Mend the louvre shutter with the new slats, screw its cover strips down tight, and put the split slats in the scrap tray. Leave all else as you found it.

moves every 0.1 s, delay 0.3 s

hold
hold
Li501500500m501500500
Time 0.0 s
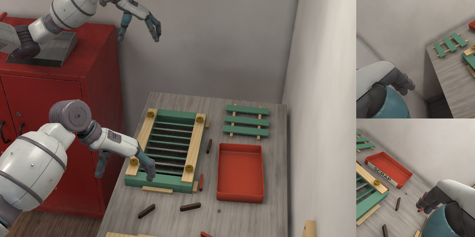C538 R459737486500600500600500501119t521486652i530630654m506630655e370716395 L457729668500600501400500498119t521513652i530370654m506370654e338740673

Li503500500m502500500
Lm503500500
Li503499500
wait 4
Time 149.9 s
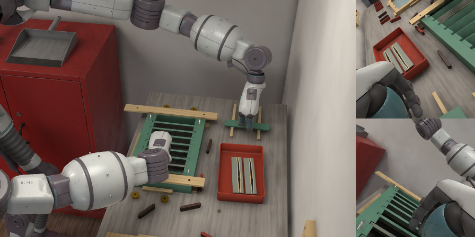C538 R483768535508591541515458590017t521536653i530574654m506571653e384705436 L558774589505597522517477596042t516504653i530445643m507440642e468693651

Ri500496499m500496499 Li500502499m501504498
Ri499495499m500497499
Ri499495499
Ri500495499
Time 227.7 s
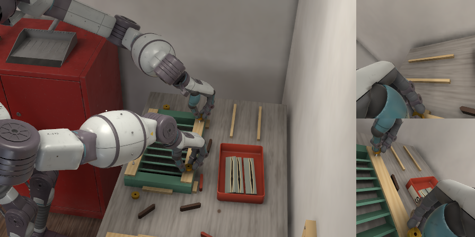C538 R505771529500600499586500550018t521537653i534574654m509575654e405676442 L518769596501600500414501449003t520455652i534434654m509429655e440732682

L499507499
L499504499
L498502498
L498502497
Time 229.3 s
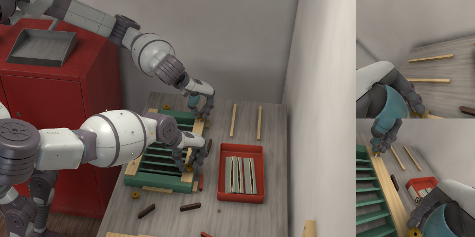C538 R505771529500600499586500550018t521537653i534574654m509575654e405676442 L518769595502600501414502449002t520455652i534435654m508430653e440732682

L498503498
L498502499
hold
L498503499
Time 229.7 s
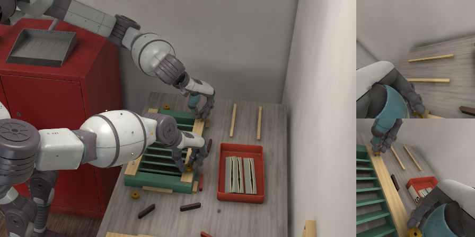C538 R505771529500600499586500550018t521537653i534574654m509576654e405676442 L518768595501600501414502449002t520455652i534434654m508430653e440732682

L498505499
L498506499
L499507499
L499508499
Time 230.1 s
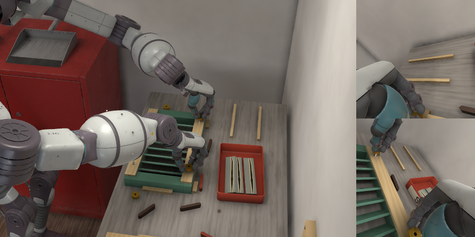C538 R505771529500600499586500550018t521537653i534574654m509576654e405676442 L517768595501600501414502449003t520455652i534434654m508430653e440732682

L499509499
hold
hold
L499505499
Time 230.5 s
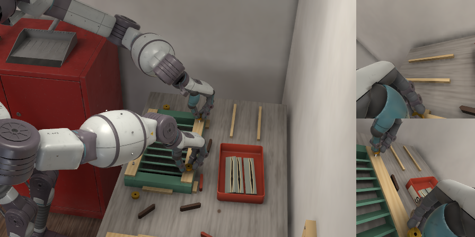C538 R505771529500600499586500550018t521537653i534574654m509576654e405676442 L517769596502600501414502449002t520455652i534435654m508430653e440732682

L499503498
L500502498
L501502497t502491497
L501503498
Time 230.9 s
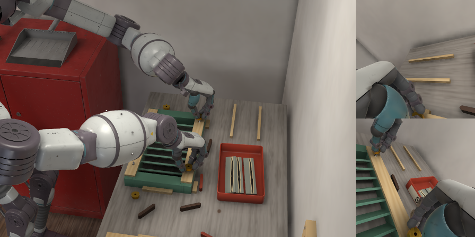C538 R505771529500600499586500550018t521537653i534574654m509576654e405676442 L517768596501600501414501449003t520455652i534435654m508430653e440732682

L500505498t502489497m500506499
L500506499
L499507498
Rt502510498 L499508498
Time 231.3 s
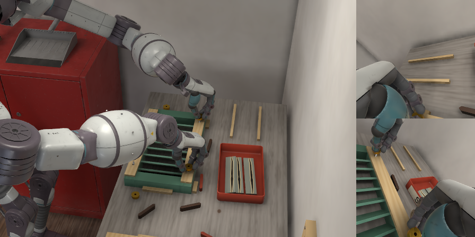C538 R505771529500600499586500550018t521537653i534574654m509576654e405676442 L518768595501600501414501449002t519455652i534435654m508430653e440732682

L499509498t503490497m500508497
hold
hold
L499505498
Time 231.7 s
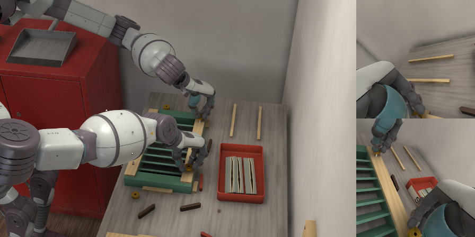C538 R505771529500600499586500550018t521537653i534574654m509575654e405676442 L518769595501600501414502449002t519454652i534435654m508429655e440732682

L499503498
L498502499
L497502501
L497503501
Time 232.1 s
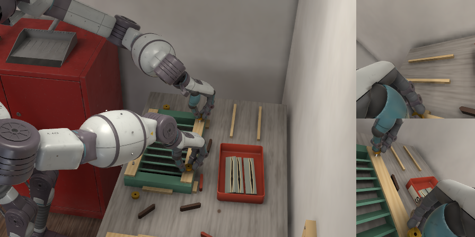C538 R505771529500600499586500550018t522537654i534574654m509575654e405676442 L518768595501600501414501449002t519454652i534435654m509429655e440732681

L498504500
L499505499
L499506499
L499507499
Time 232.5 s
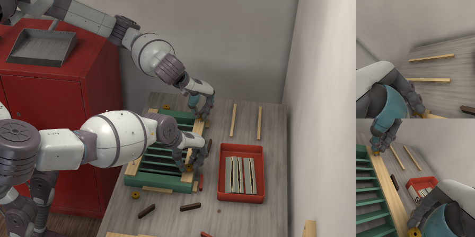C538 R505771529500600499586500550018t522537654i534574654m509575654e405676442 L517768596501600501414501449003t520455652i534434654m509430655e440732682

L499508499
hold
L499508499
hold
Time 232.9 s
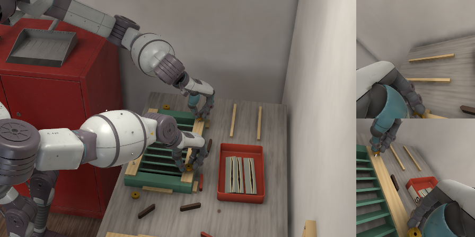C538 R505771529500600499586500550018t522537654i534574654m509575654e405676442 L517769596501600500414501449002t520455652i534435654m509429655e440732682

hold
L499505499
L499502499e502498501
L499501497
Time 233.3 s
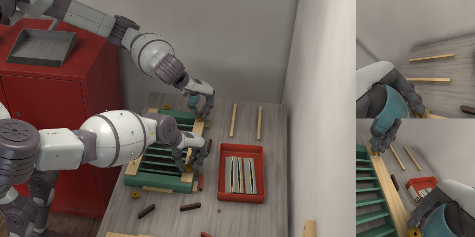C538 R505771529500600499586500550018t522537654i534574654m509575654e405676442 L517769596501600500414501449002t520455652i534435654m509429655e439733682

L498501496
L498503496
L498504497
L498505497
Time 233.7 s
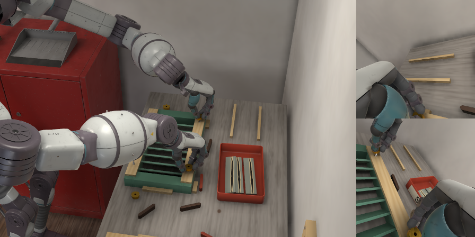C538 R505771529500600499586500550018t522537654i534574654m509575654e405676442 L517768596501600501414501449002t520455652i534435654m509429655e440732682

L498507497
L498508497
L498508497
L498508497
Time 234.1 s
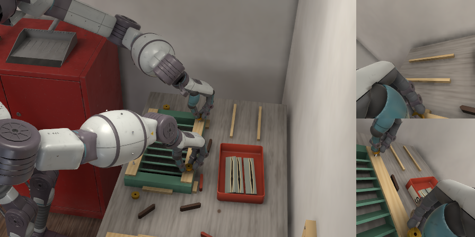C538 R505771529500600499586500550018t522537654i534574654m509575654e405676442 L517769596502600501414502449002t520454652i534435654m509429655e440732682

hold
hold
L498505497
L498502497
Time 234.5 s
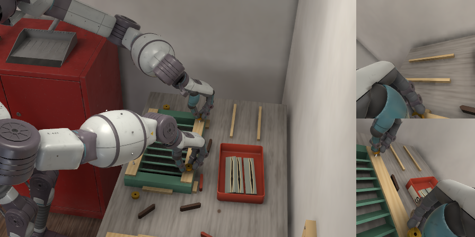C538 R505771529500600499586500550018t522537654i534574654m509575654e405676442 L517769596502600501414502449002t519454652i534435654m509429655e440732682

L500502496
L501502495
L501503496
L500504496
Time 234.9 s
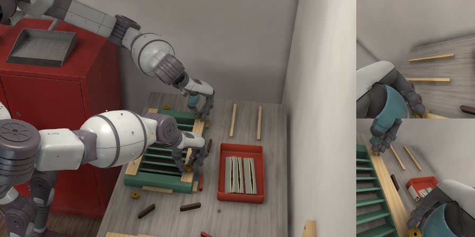C538 R505771529500600499586500550018t522537654i534574654m509575654e405676442 L517768596501600501414502449002t519454652i534435654m509429655e440732682

L500506497
L500507497
L499508497
L499509496
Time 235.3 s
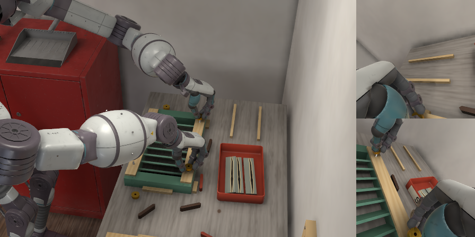C538 R505771529500600499586500550018t522537654i534574654m509575654e405676442 L518768595501600501414502449002t519455652i533435654m509429654e440732681

hold
hold
Rt501511497
L500507496
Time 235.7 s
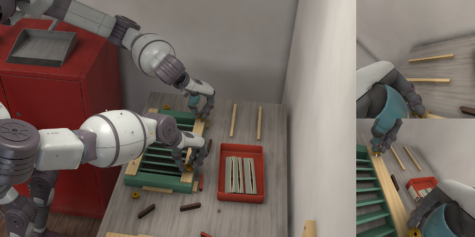C538 R505771529500600499586500550018t522537654i534574654m509575654e405676442 L518769595501600501414502449002t518454652i533435653m509429654e440732681

L500504496
L500502497
L500502499
L501502500499500500500
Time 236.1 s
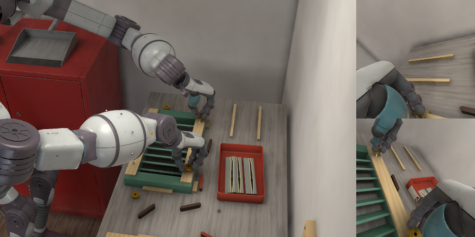C538 R505771529500600499586500550018t521537653i534574654m509576654e405676442 L518769595501600501414501449002t518455652i533435653m509429654e440732681

L500503499
L500505499
L500506498
L500507498
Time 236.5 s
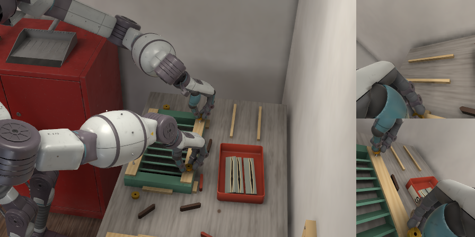C538 R505771529500600499586500550018t521537653i534574654m509576654e405676442 L518768596501600501414501449002t519455652i533436653m509430654e440732682

L500508498
hold
L500508499
hold
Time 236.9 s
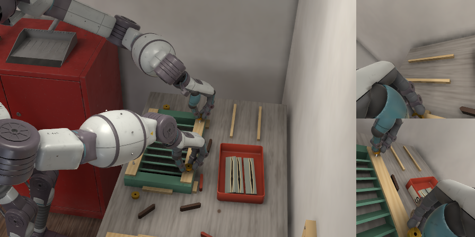C538 R505771529500600499586500550018t521537653i534574654m509576654e405676442 L518769596501600500414501449002t518455652i533436653m509430654e440732682

hold
L500505498
L500502498
L500501499
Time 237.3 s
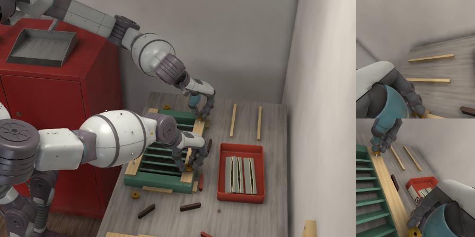C538 R505771529500600499586500550018t521537653i534574654m509576654e405676442 L518769596501600500414501449002t518455652i533436653m509430655e440733682

L499502500e501497502
hold
L499504499
L499505499t503488497i499505499
